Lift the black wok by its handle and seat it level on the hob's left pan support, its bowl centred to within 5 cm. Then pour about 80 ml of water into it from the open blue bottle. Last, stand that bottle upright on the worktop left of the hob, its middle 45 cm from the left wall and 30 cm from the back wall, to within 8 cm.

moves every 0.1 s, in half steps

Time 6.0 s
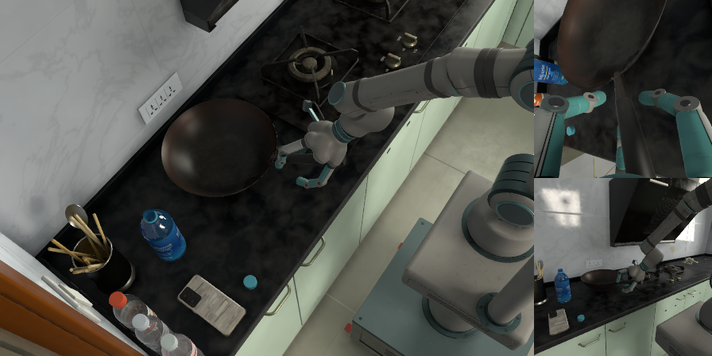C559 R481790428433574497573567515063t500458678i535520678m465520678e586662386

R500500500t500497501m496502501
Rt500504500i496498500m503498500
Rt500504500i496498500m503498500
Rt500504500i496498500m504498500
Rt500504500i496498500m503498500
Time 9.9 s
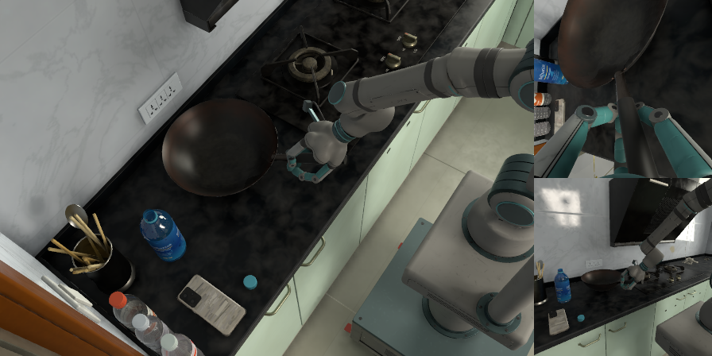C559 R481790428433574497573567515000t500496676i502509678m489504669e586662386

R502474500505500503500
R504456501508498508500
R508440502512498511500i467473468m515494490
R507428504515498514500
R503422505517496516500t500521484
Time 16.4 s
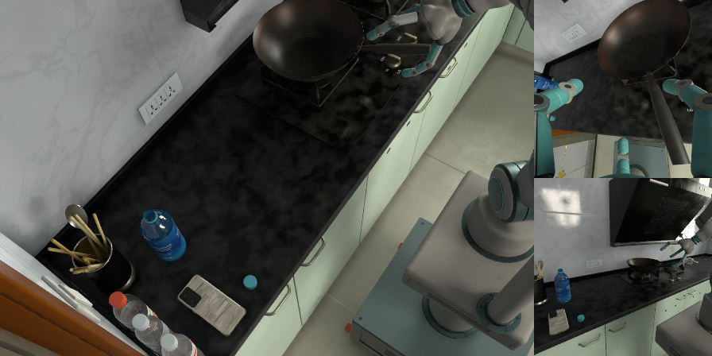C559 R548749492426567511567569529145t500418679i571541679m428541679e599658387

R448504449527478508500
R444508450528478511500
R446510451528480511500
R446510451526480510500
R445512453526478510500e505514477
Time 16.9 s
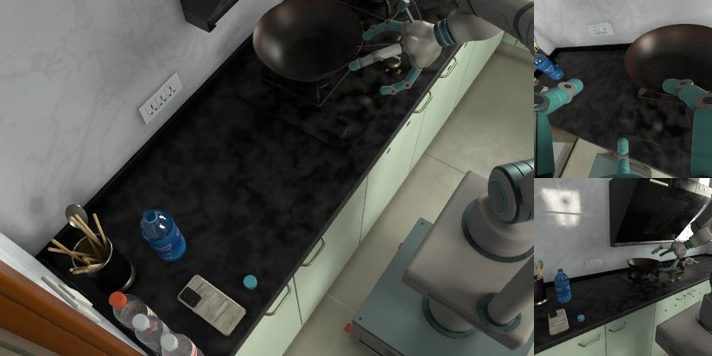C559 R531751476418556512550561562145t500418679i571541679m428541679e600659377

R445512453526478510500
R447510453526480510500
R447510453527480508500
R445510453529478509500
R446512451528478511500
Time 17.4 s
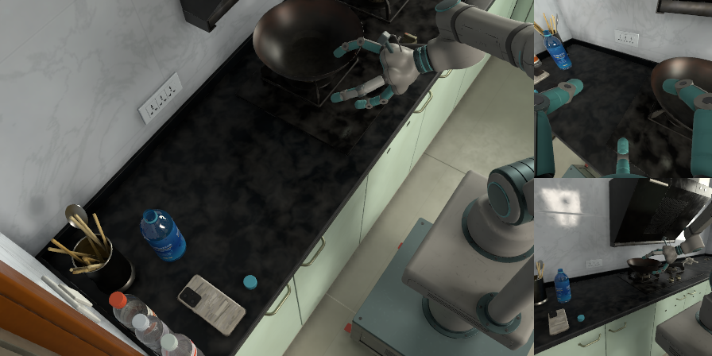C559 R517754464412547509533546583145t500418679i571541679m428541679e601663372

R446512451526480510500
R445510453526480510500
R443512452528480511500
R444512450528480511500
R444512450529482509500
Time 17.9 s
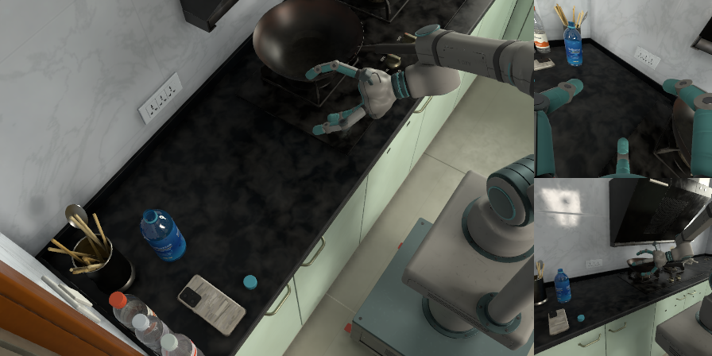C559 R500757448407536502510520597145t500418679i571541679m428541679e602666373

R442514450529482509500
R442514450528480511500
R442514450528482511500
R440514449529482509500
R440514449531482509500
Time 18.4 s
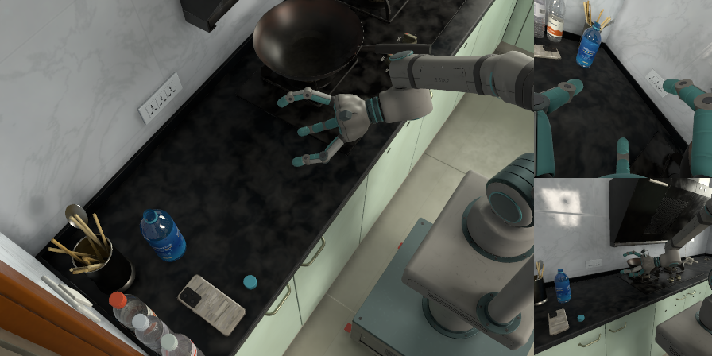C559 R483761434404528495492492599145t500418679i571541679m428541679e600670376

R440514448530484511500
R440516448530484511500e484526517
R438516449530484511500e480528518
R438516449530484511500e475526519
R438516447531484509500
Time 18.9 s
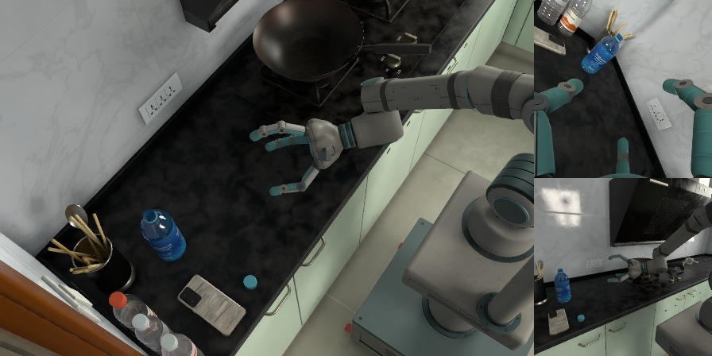C559 R465765419403521487480461590145t500418679i571541679m428541679e595677381

R436516447531484509500
R436516447530486511500
R436518447530486511500e458520521
R436516447530484511500e452516522
R436516447531484509500e453522516
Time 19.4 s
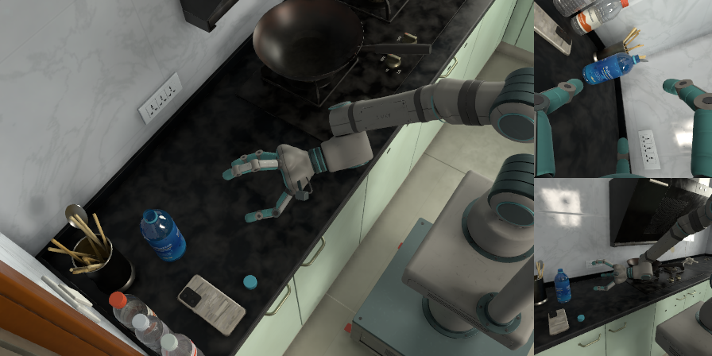C559 R448770403404516479474434571145t500418679i571541679m428541679e585683387

R436516447531486509500e457528511
R438516449530486511500e455528510
R441516452528486511500e448518513
R448512458525488508500e453512510
R462508469517492506500
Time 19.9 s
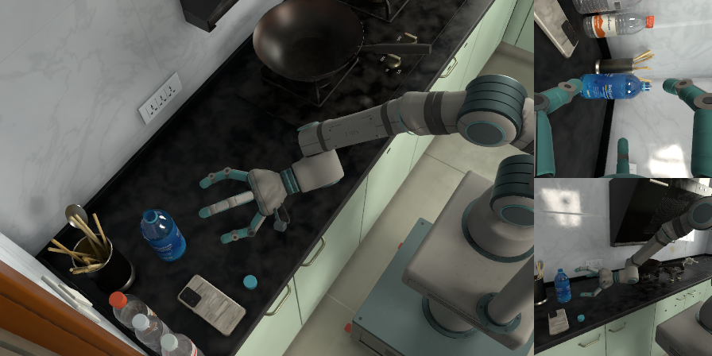C559 R432774389405514471473416547145t500418679i571541679m428541679e572689389

R477506483511494505500
R490502492
hold
hold
R500500502
R496502499
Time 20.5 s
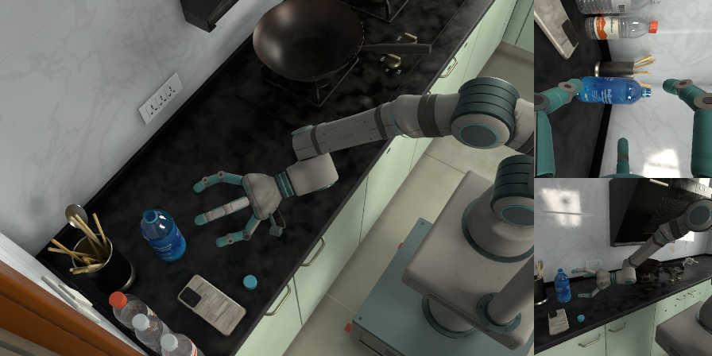C559 R430774387406514470474414544145t500418679i571541679m428541679e569690389

R487508495
R474516490
R458524484
R447528482
R445530481
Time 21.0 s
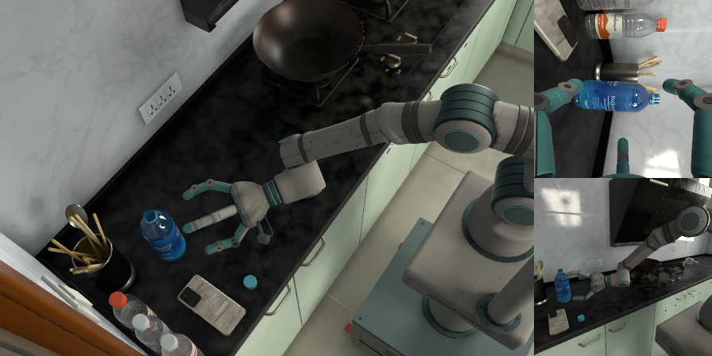C559 R422779385406514470473414544145t500418679i571541679m428541679e561696390

R445526481
R447520482
R451514483
R454510486
R456508486
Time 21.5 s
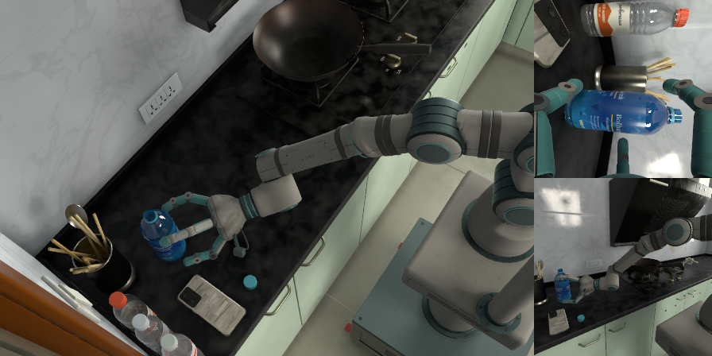C559 R408785380406514470474414544145t500418679i571541679m428541679e550704391

R464508488
R475504492
R488500497
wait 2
Rt500502500i499500500m501500500
Rt500508500i496498500m504498500
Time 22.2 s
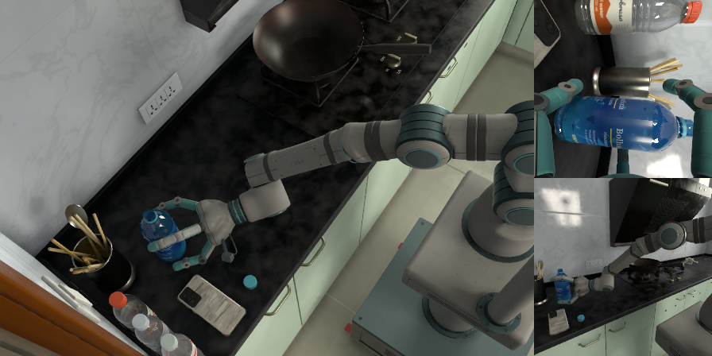C559 R400786377406514470474414544145t500418679i571541679m428541679e547707390

Rt500507500
Rt500503500i496497500m504498500
Ri496497500m504498500
Rt500499500i496497500m504498500
Rt500496500i496498500m504497500
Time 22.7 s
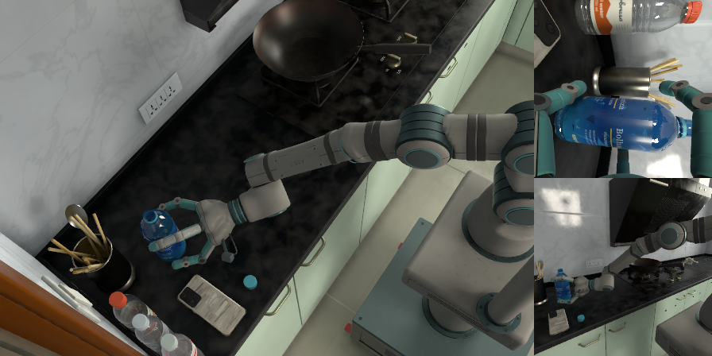C559 R400786377406514470474414544133t500423679i565537679m434538679e547707390

Ri496498500m504497500
Ri496498500m504497500
Ri496498500m504498500
Ri496498500m504498500
Ri496498500m504498500
Ri496497500m500501500
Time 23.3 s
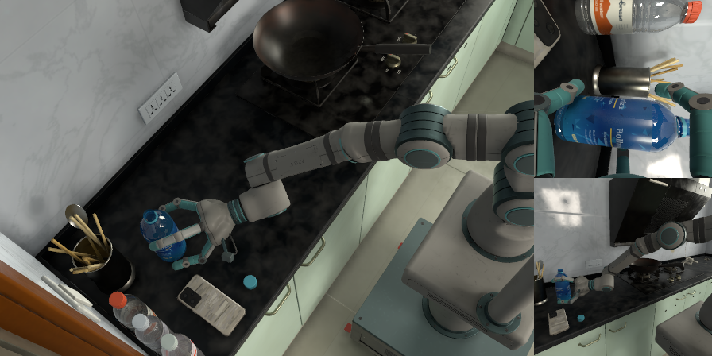C559 R400786377406514470474414544125t500420679i559534679m440535679e547707390

Ri496497500m499501500
Ri496497500
Ri496498500
Ri495498500
Ri495498500
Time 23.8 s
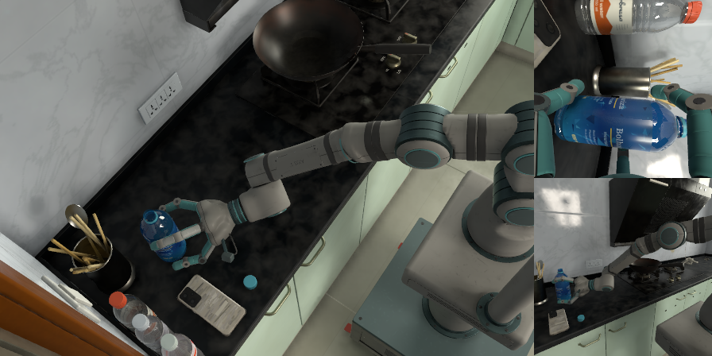C559 R400786377406514470474414544122t500420679i553530679m439535679e547707390

Ri496498500
Ri496497500
Ri496497500
Ri496497500
Ri495498500
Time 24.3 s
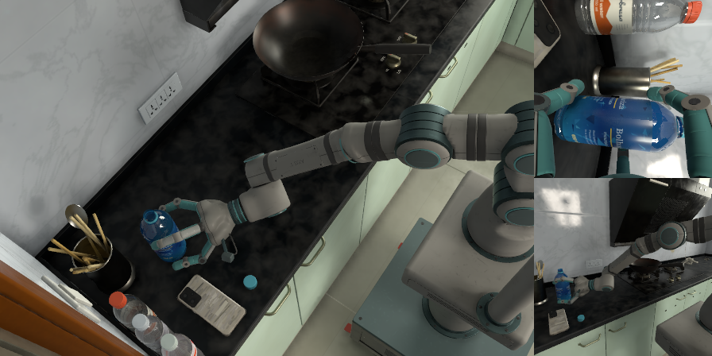C559 R400786377406514470474414544117t500420679i547527679m439535679e547707390

Ri495498500
Ri495498500
Ri496497500
Ri496497500
Ri495497500
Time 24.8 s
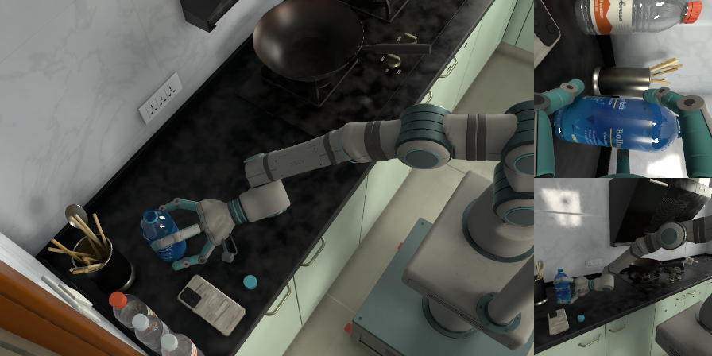C559 R400786377406514470474414544113t500420679i542524679m439535679e547707390

R500500500t500506500i499500500m501499500
Rt500509500i496498499m505497500
Rt500512500i491496497m511494500
Rt500512500i487493496m515491499
Ri488494496
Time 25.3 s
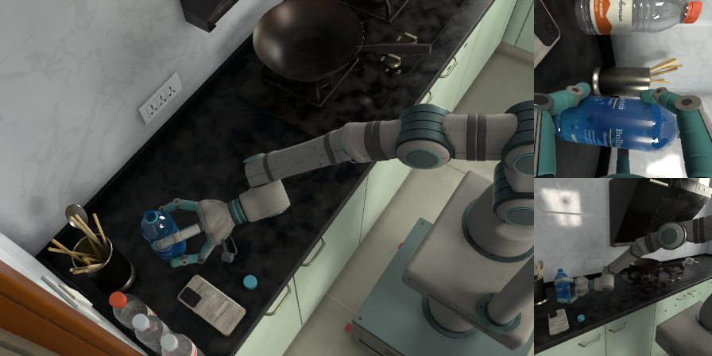C559 R400786377406514470474414544099t500432679i538519678m442533679e547707390

hold
hold
hold
Ri489499497
hold
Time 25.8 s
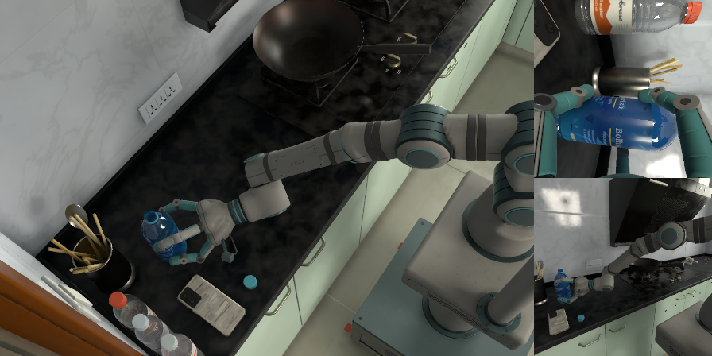C559 R400786377406514470474414544093t500436679i538516678m444531679e547707390

hold
hold
hold
hold
hold
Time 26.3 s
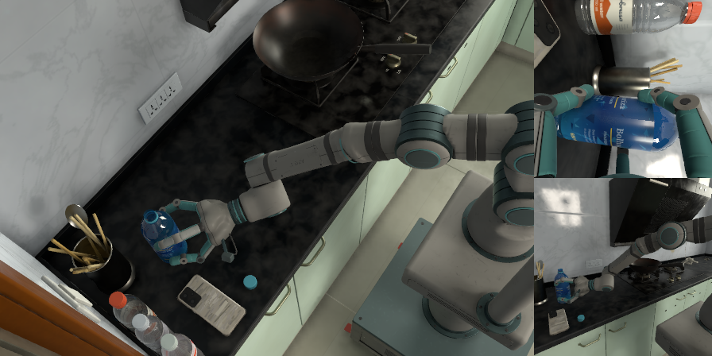C559 R400786377406514470474414544092t500436679i537516677m445531679e547707390

hold
hold
hold
hold
hold
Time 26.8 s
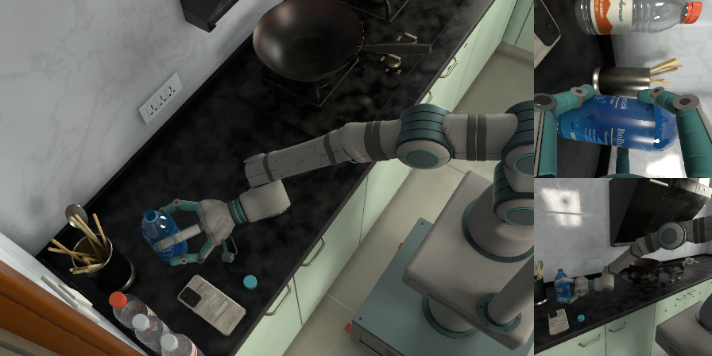C559 R401786377406514470474414544092t500436679i537516677m445531679e547707390

hold
hold
hold
hold
R506484501
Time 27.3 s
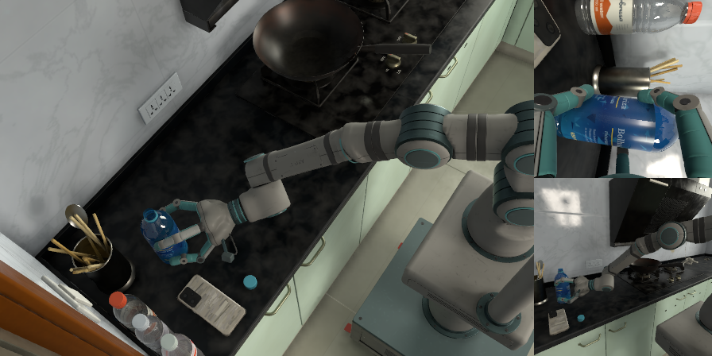C559 R401786377406514470474414544091t500436679i537516677m446531679e547707390

R513466505
R519444506
R523436507
R519446506
R511462505
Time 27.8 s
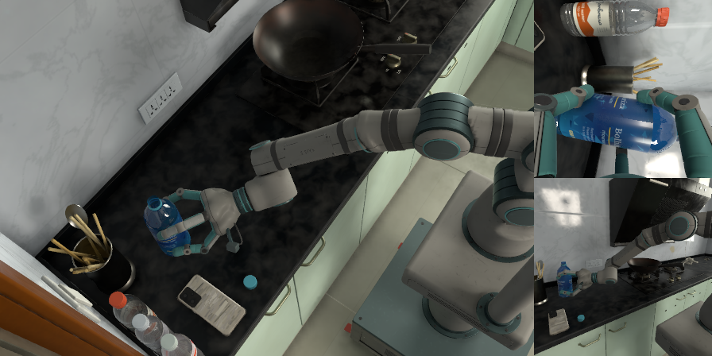C559 R406774379406514470473414544090t500436679i535515677m444529679e554698389

R505480503
hold
R500498500
hold
hold
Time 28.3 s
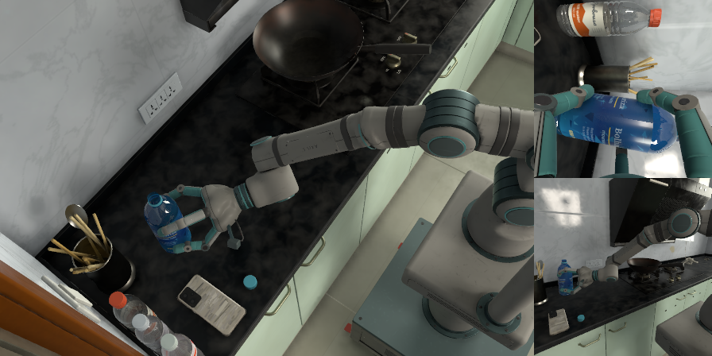C559 R406771379406514470473414544090t500436679i535515677m444529679e555696389

hold
R511498513498504500500
R528496529498510500500
R545492547496514499500
R556490560494518499500
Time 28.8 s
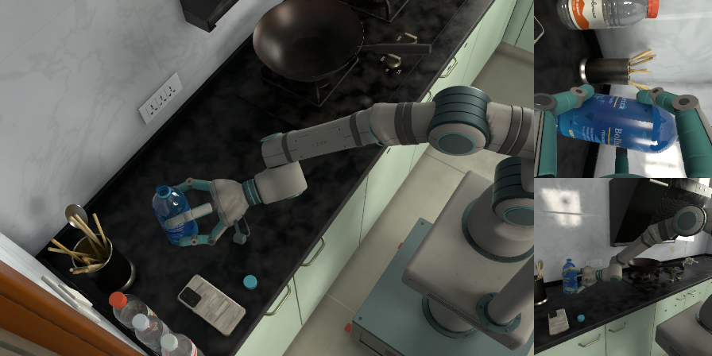C559 R412771386404514476476415547090t500436679i535515677m444529679e561694389

R564490570493522496500
R567490575493524496500
R569490577492524498500e548466498
R569490577492524498500e544466498
R569490575494524499500
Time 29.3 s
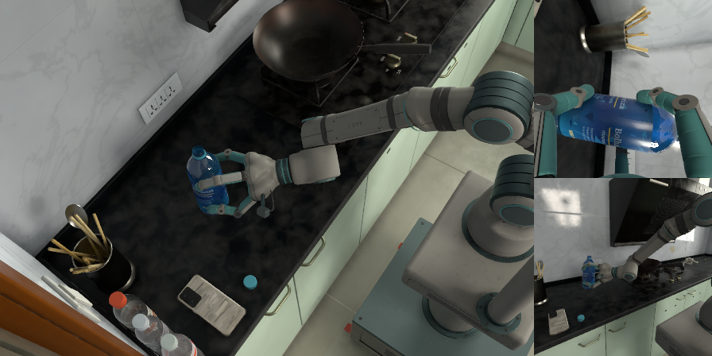C559 R431768407401515496485420558090t500436679i535515677m444529679e575685388

R569488575494524499500
R569490577492524498500
R569488577492524498500
R569490577493524496500
R567488577493524496500
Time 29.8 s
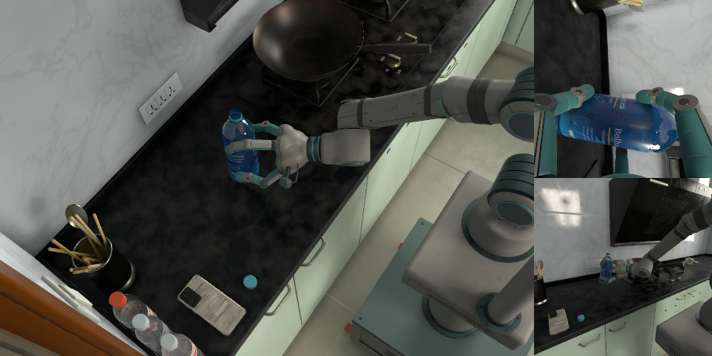C559 R450765429403518517497424565090t500436679i535515677m444529679e589680385

R567488577492524498500
R569490577492526498500e538494476
R569488577492526498500e534494475
R567486577490524498500e527488479
R562480578484522498500
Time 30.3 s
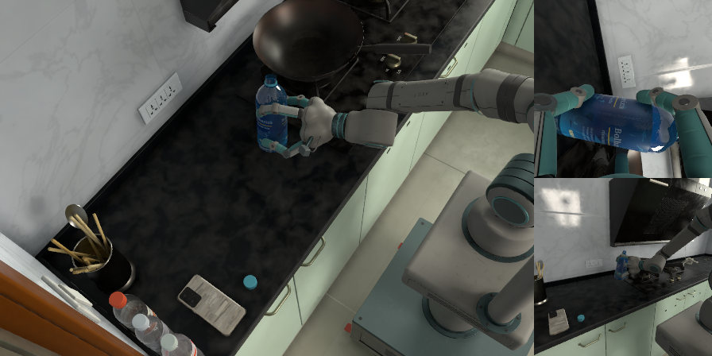C559 R469762451409522536511430570090t500436679i535515677m444529679e598677379

R557472576475520501500
R540468567471514502500
R527466553467508503500
R515464542464504506500
R508466537464502506500
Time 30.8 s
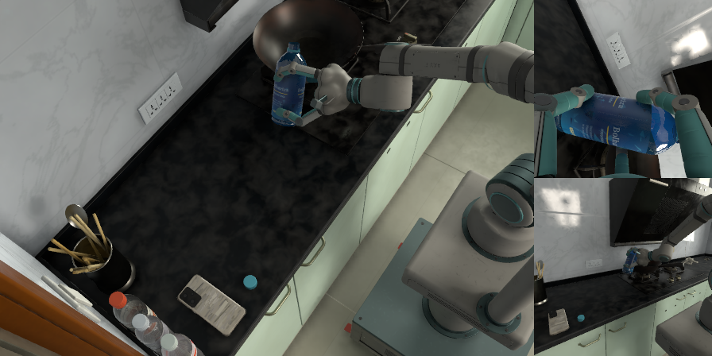C559 R479754467413530538521453586090t500436679i535515677m444529679e598667380

R506472538466502507500
R507474541466502507500
R509478541465500509500
R508482545465500509500
R510488545466500507500
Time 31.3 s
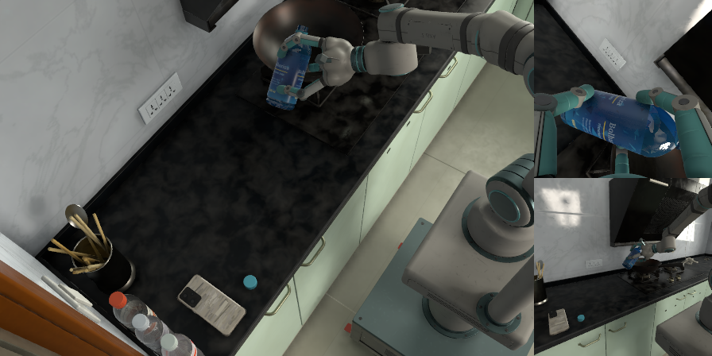C559 R481748478410535527523486596090t500436679i535515677m444529679e593662388

R508488545466500507500
R509494543468502507500
R509500541470502507500
R508504537472500506500
R508506537474500506500
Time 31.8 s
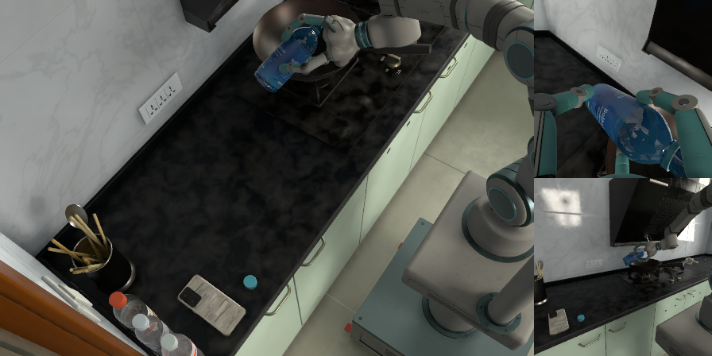C559 R484748490408537515523517596090t500436679i534515677m444530679e588663400

R509506535474500506500
R507508532474500506500
R505506524480502506500
R505506515487502503500
R502502509
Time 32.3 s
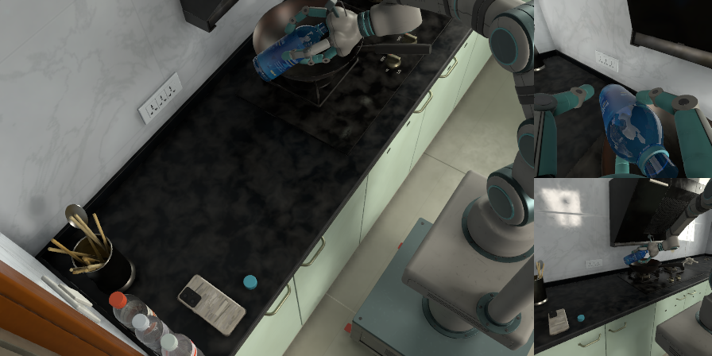C559 R485749497407535508522538590090t500436679i534515677m444530679e585666410

hold
hold
hold
hold
hold
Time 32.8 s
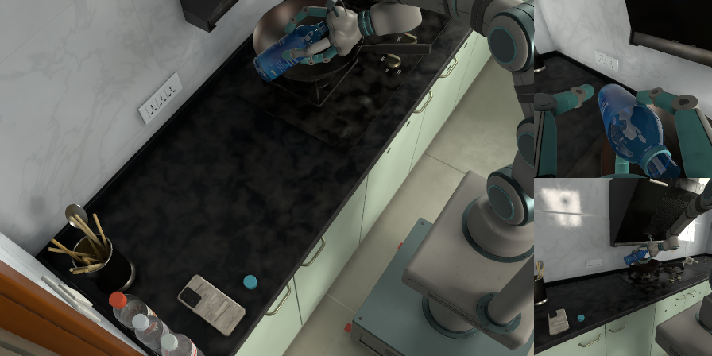C559 R485750497407535508522538590090t500436679i534515677m444530679e585666411

R498498500
hold
R500498500
hold
hold
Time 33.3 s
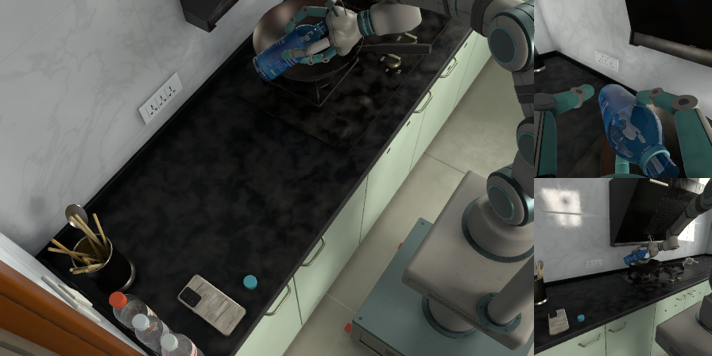C559 R485749497407535508522538590090t500436679i534515677m444530679e585666410

hold
hold
hold
hold
hold
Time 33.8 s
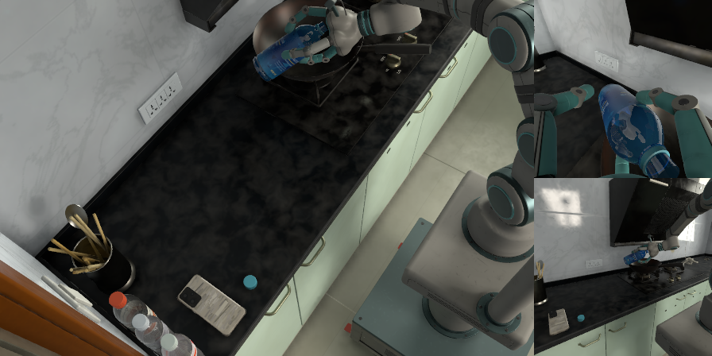C559 R485749497407535508522538590090t500436679i534515677m444530679e585666410

hold
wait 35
R498496498506496501500
R497490493512494503500
R498486489520490504500
R497482487527486506500
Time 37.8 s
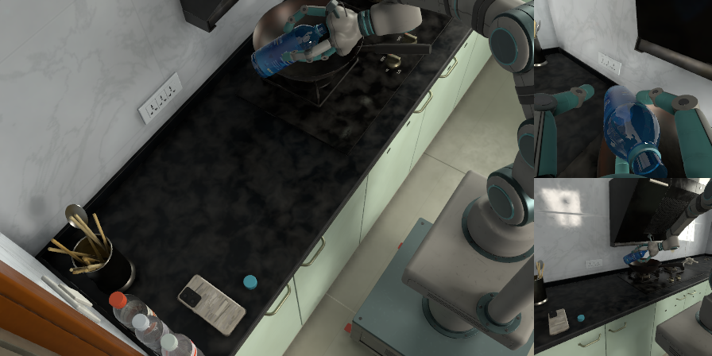C559 R485748496406533507517530594090t500436679i534515677m444530679e585666410

R495480485530484505500
R490478479530482503500
R479488465526482492500
R468498452521484480500
R459502444516486473500
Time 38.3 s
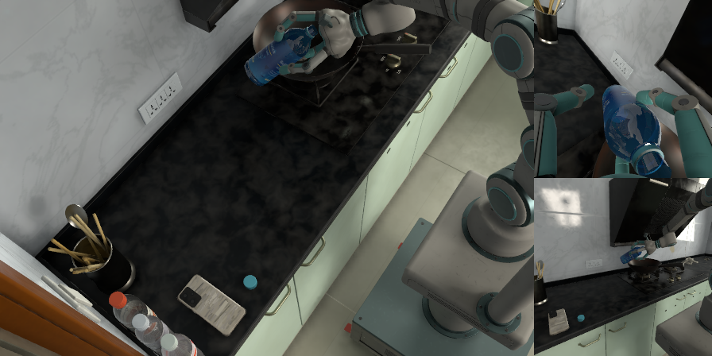C559 R479745486408539499501503600090t500436679i534515677m444530679e585664405

R458506441513488468500
R458508441512490466500
R456508441512490466500
R454512438513490468500
R455518436515490469500
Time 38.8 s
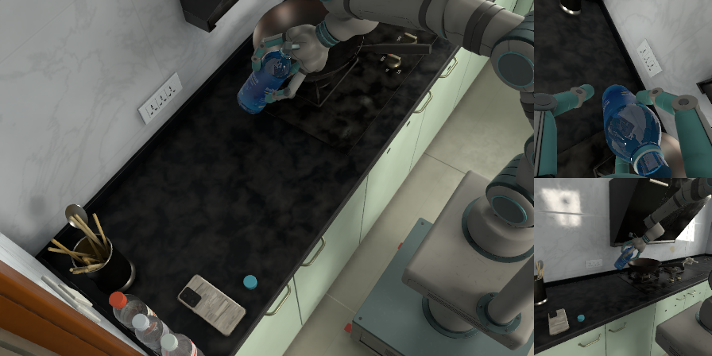C559 R467749468425566497489491599090t500436679i534515677m444529679e582660396

R453524434515490469500
R452528432515488469500
R450536429517488469500
R448540429517488469500
R449544425517488471500
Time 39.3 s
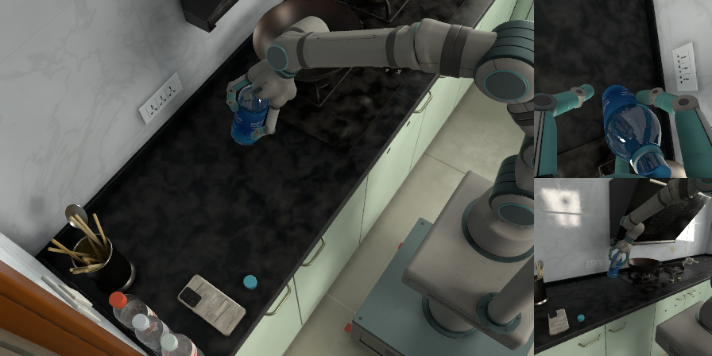C559 R454760449449586502473482595090t500436679i534515677m444529679e573660391

R451546427519490471500
R455548435518490475500
R463548447515492479500
R480544471509496486500
R494536492506498493500
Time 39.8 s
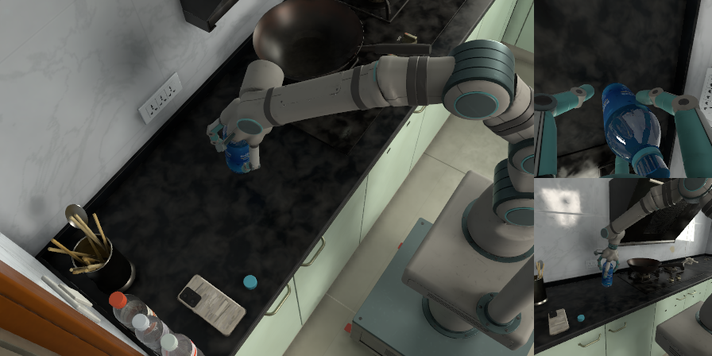C559 R446772435466593511463476590089t500436679i534515677m445529679e560665387

R502520500
R502504500
hold
hold
hold
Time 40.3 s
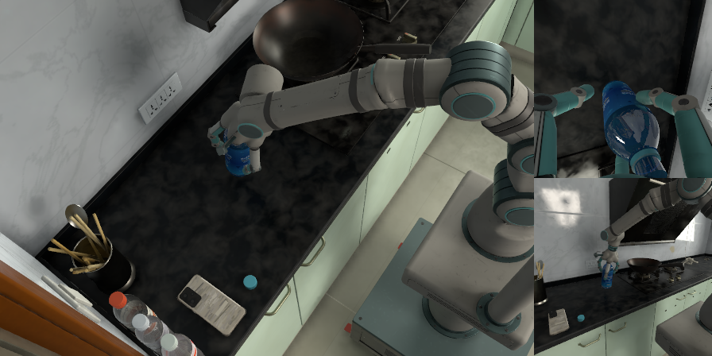C559 R446775435467594512462476589089t500436679i534515677m446529679e559666387

hold
hold
hold
hold
hold
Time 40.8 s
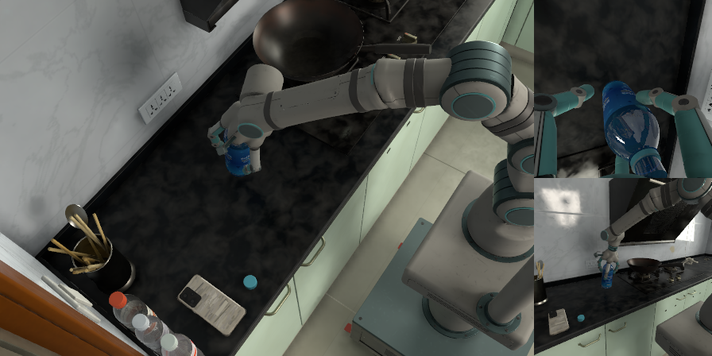C559 R446775435467594512462476589089t500436679i534515677m446529679e559666387

hold
hold
hold
hold
hold
